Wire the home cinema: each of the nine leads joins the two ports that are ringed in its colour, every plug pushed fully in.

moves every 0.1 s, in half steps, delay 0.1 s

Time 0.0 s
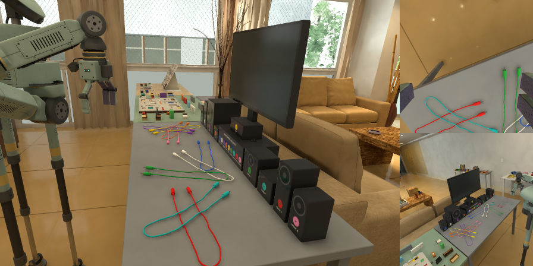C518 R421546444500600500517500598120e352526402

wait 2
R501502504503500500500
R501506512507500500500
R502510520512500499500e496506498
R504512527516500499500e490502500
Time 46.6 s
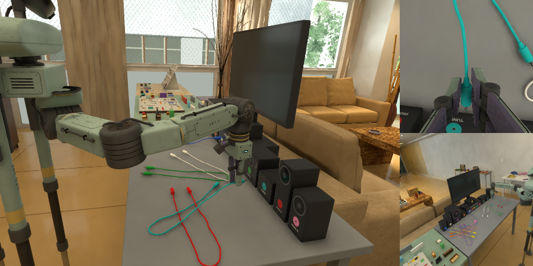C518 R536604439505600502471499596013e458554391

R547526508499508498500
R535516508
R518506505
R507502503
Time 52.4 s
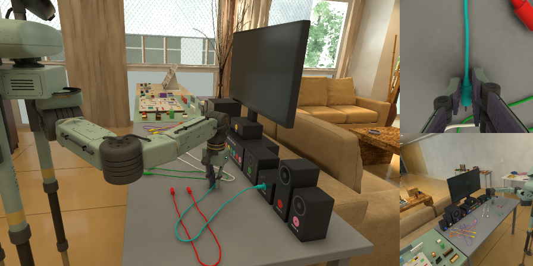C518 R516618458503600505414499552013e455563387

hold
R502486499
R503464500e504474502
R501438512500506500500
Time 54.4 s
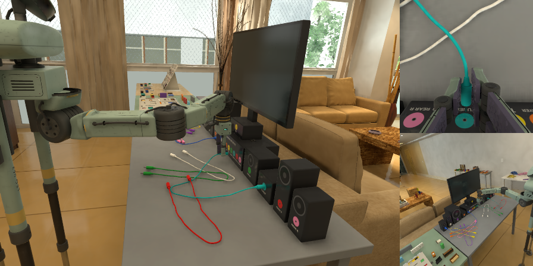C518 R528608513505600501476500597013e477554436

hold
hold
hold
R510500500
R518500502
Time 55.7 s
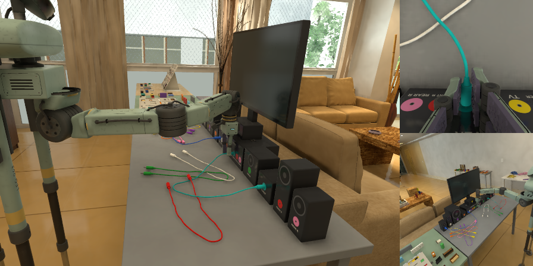C518 R536608515504600500476500597013e478553444

hold
R508500501
R502500499501500494513
R500500500502500496500
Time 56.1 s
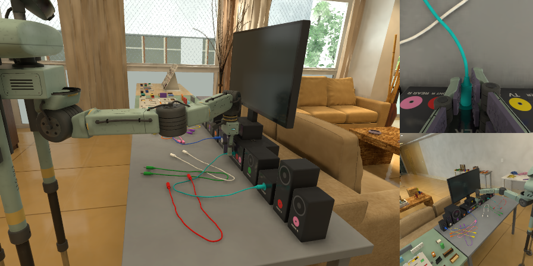C518 R536608515504600501476500597013e478553443

hold
hold
hold
hold
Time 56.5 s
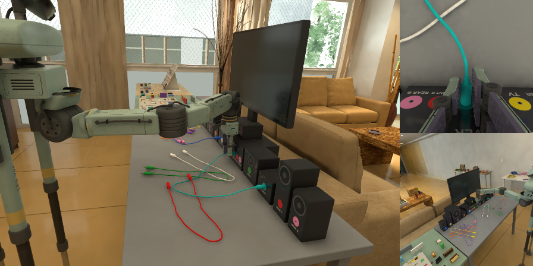C518 R536608515505600501476500597021e478553442

hold
hold
R499498498
R496484498
R490470492500502500500
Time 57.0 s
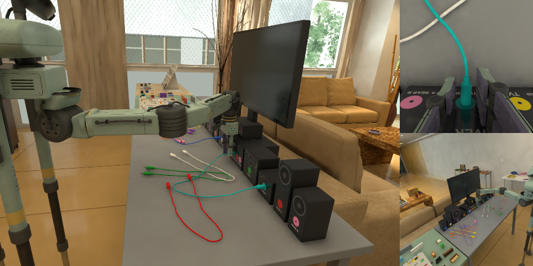C518 R535608515506600501476500597026e478553441

R478462472500506503497
R467464445499510506493e489478439
R459484421499514506500e485482420
R456506406497518507500
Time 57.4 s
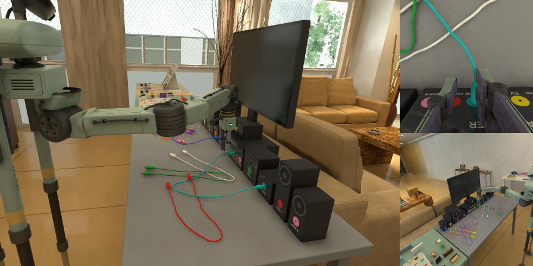C518 R531601509504600501480500598021e477550434

R460524411497514507500
R466532426499508506500
R473530448501504504500
R484522467500502503500
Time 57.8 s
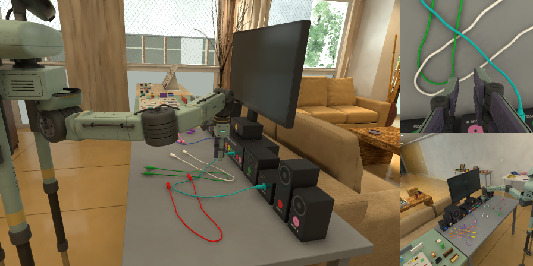C518 R522605489501600500490500600019e471553413

R491512484
R497504495
hold
hold
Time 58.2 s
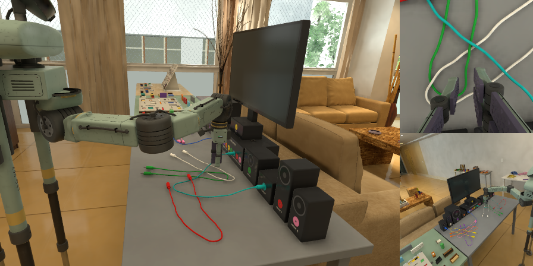C518 R520607486500600500491500600019e470554411

R500514500
R502528499
R502540499e498516494
R502542499e498514497
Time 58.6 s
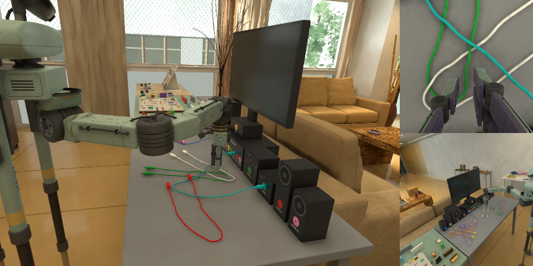C518 R520613486500600500491500600019e470556411

R499536498
R498526501
hold
hold
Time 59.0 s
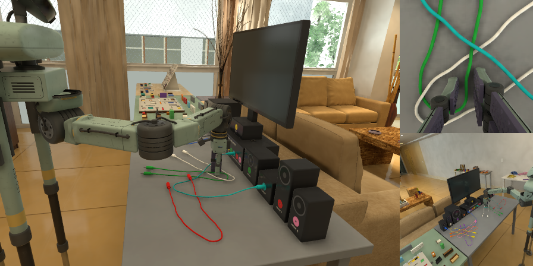C518 R520618486500600500491500600019e470558411

R500504500500500500481
hold
hold
hold
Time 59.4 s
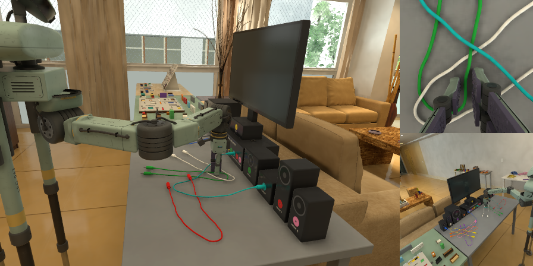C518 R520618486500600500491500600007e470558411

hold
hold
hold
hold
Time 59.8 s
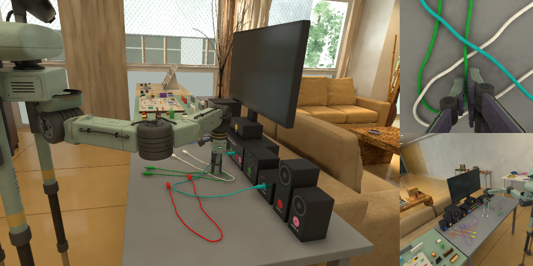C518 R520618486500600500491500600003e470559411

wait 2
R499482498500500497500
R498460497501500494500
R494432495500500490500
R493412493501498487500e485452479
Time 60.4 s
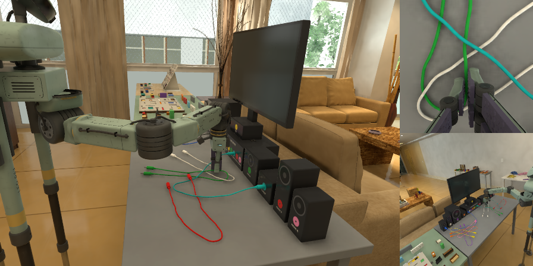C518 R520613485503600500491500600003e469555409

R493398493502496486500e482444478
R493392493501498484500e482442485
R493392493501498484500e481446487
R493390493501498484500e479446488
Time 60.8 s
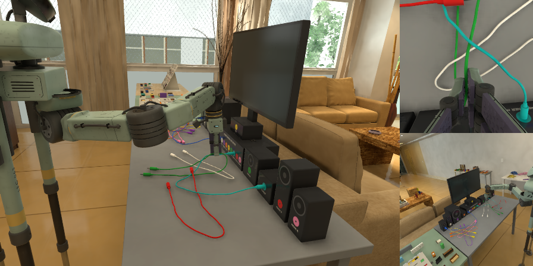C518 R518590484515599502489500599003e465542405

R493392493502498486500e479446491
R491390494501496484500e478448493
R493392493501496484500e477448494
R493394493501498484500
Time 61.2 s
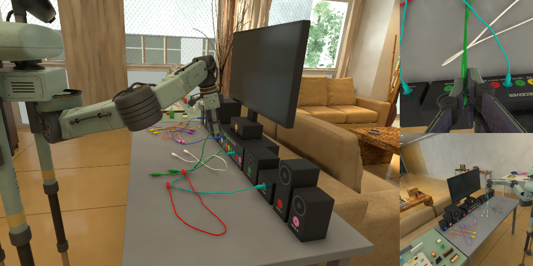C518 R516566482526596504486500599003e460531403

R493390493501498484500
R493390493503498483500e476454500
R491392491503498483500e474452501
R493390493503498483500e476454504
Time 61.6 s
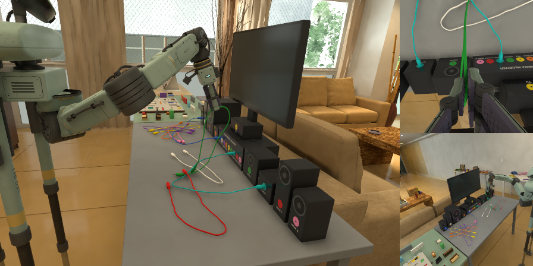C518 R515546481536593505485500599003e456524403

R493394493502498486500e477456509
R493392493501498484500e475456510
R492392499503496483500e478458513
R489394508503496483500e484460523
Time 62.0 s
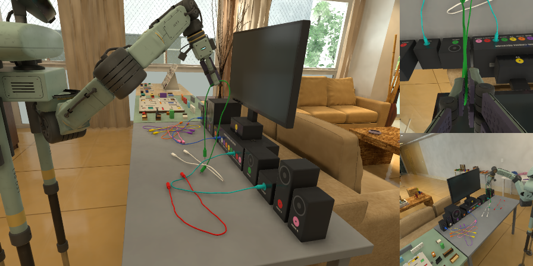C518 R513522479546588508483500599003e451514404

R488418538501496487500e509478545
R484442572500494490500e522482563
R484474596501492494500e528488571
R483496605500492497500e530496574
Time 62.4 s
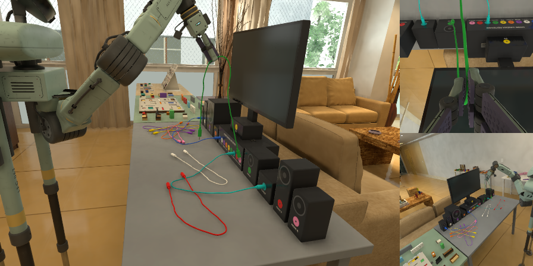C518 R510502490555583512479500598003e453507417

R484508609502492499500e532502580
R486510610502492499500e529504583
R485508608502492499500e522504584
R482508607502492499500e516504586
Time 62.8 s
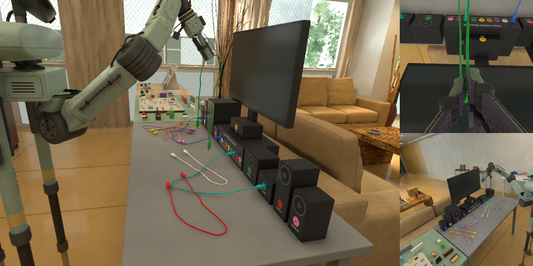C518 R506504514554583515473500596003e459507436

R482508607500492500500e510504588
R484508606500492500500e506504589
R482514603500490500500
R479524593501488502500
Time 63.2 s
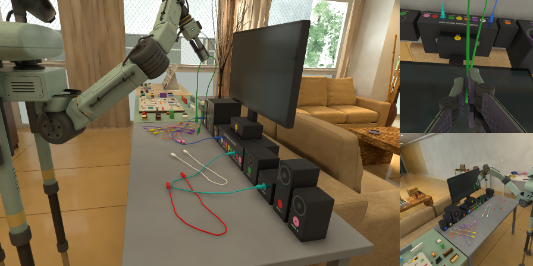C518 R503505537553583518468501595003e460508456

R475548542499486506500
R473572482495484511500
R476582441496484515500e536548426
R476582427494486516500e532548417
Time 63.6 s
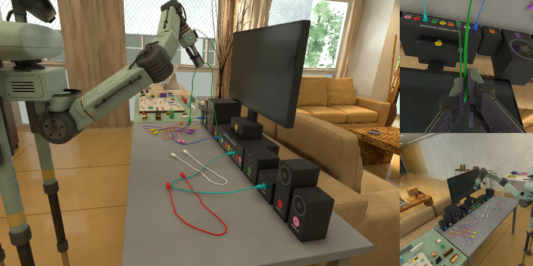C518 R497517543547586521458501591003e466516451

R476578424491490516500e523546418
R475580420491494516500e513538418
R477580418491500516500e508538421
R477578418490506517500e504536426
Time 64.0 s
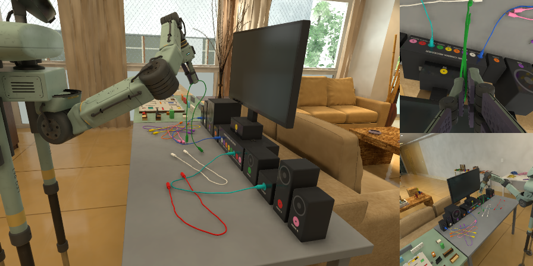C518 R492535527536591520452500588003e469525434

R475576420491514519500e497528429
R477578418493520517500e483512419
R477578418493526517500e474500421
R474576418493532517500e477510428
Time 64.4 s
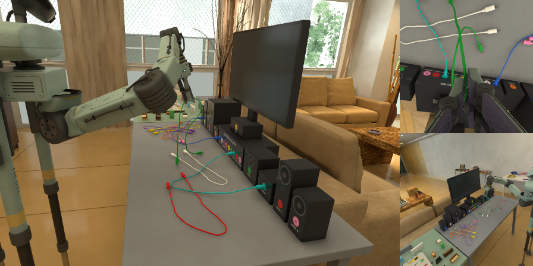C518 R487551510527596511462500593003e466528418

R475574420494536516500e482526437
R475576420495540518500e482532437
R477574421498540518500e469518431
R476574424498540518500e456502426
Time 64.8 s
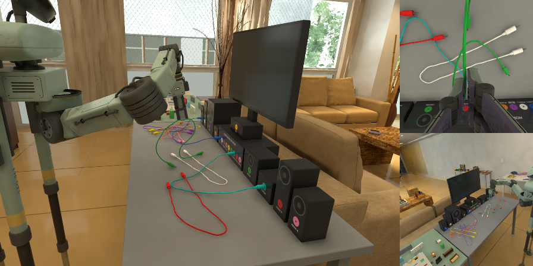C518 R482566495519598503485500599003e463533407

R476572424499536516500e456514431
R475574422500532514500e458534429
R477574421501528512500
R477572421501524509500
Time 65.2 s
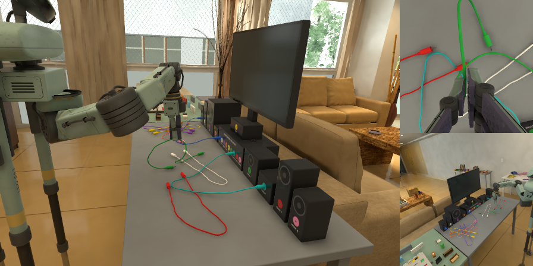C518 R476584476506600499516500599003e451539388

R477570421501518509500
R477570421500512507500
R478568423500508503500e430542442
R477568421e420544441
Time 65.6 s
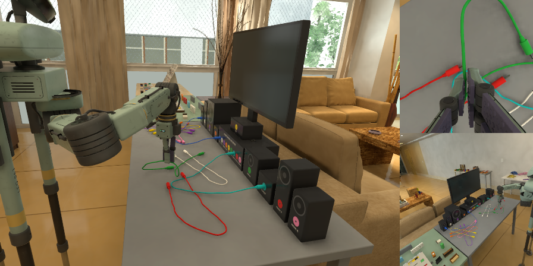C518 R471600459500600500528500596003e437551373

R477562426e417540448
R479558432
R485544447
R489530464
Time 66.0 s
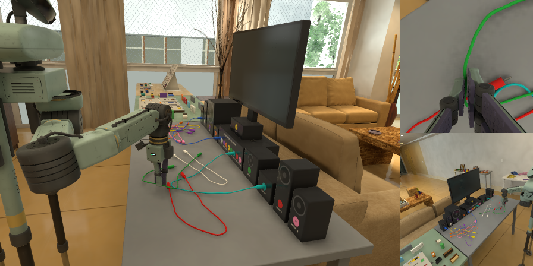C518 R466614443500600500529500596003e420559364

R496514483
R499504496
hold
hold
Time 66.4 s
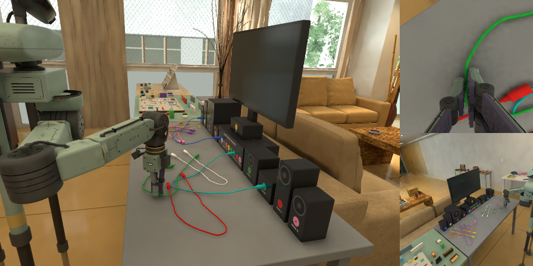C518 R465616440501600500529500596003e418560363

R500500500501500502523
hold
hold
hold
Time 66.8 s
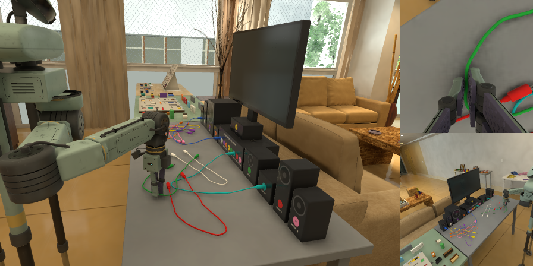C518 R465616440500600500528500596011e418560363

hold
hold
R500492500
R500476500
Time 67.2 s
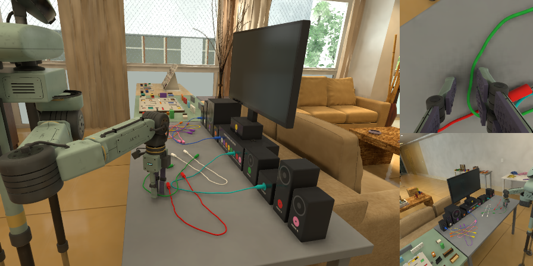C518 R465616440500600500529500596026e418560363

R504460509499496498500
R514450534499484498500
R525452563500468500500
R535474592500452500500e607474559
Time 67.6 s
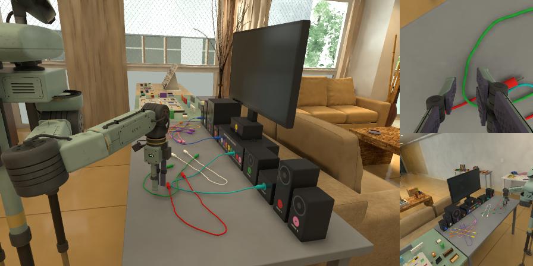C518 R467607445501600500520500598026e427555367

R544494611500444497500
R547502619500440497500
R545502620500438497500
R545502617502440496500e591498595
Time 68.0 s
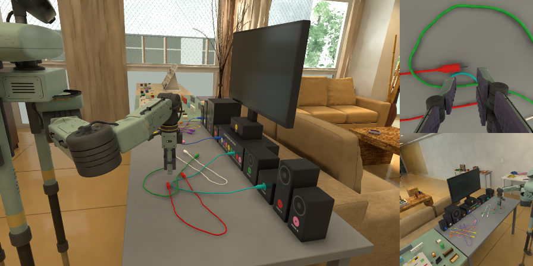C518 R477605469501600500478500598026e452553385

R547502619502438496500
R545500617502440496500
R545502617505440497500
R547504616505442497500e550502602
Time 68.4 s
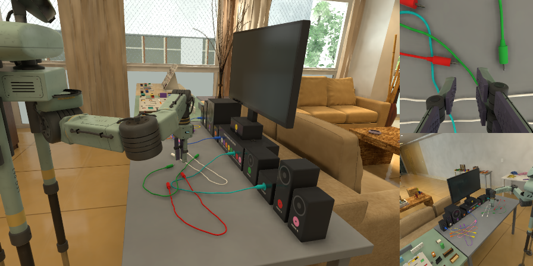C518 R485605491503600502442500581026e465553402

R544506611502444496500
R538506600502452496500
R534508584503462498500
R525510556502474499500
